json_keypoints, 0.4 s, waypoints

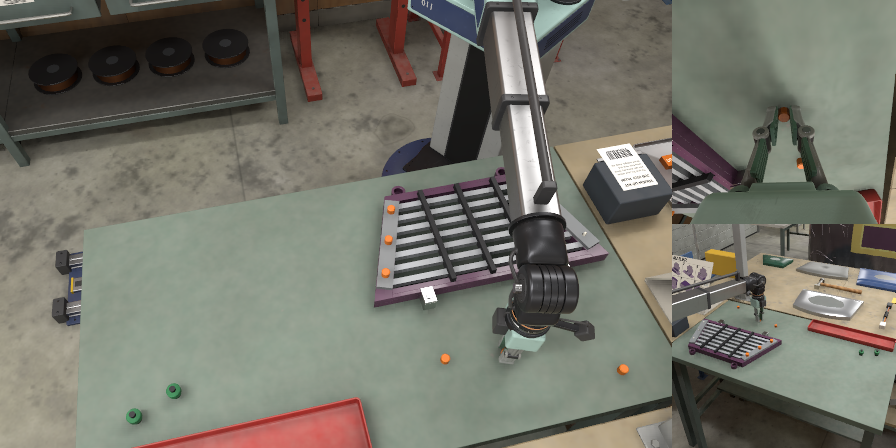R 685 571 18, 0 0 -100, 81 59 0, 15. Base. Camera 1166 628 965, -40 -40 -82, -70 71 -1
{"arm": {"points": [685.1, 571.1, 138.3, 671.1, 560.7, 18.3, 699.3, 581.4, 18.3]}, "base": [0.0, 0.0, 0.000]}

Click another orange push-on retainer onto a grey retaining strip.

{"arm": {"points": [679.9, 570.7, 190.0, 671.8, 564.8, 70.0, 687.9, 576.6, 70.0]}, "base": [-0.1, 0.1, 0.000]}
